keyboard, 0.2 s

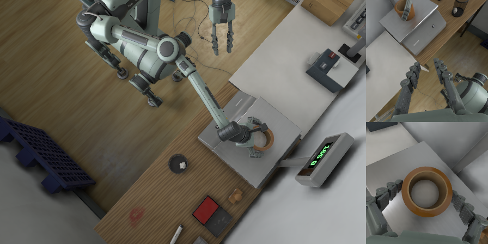R 315 956 136, 67 74 0, 0 0 -100, 116. L 154 839 473, 13 81 -57, -98 0 -22, 38. Camera 1082, 0 98 21, 100 0 0

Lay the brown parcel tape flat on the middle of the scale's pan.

-
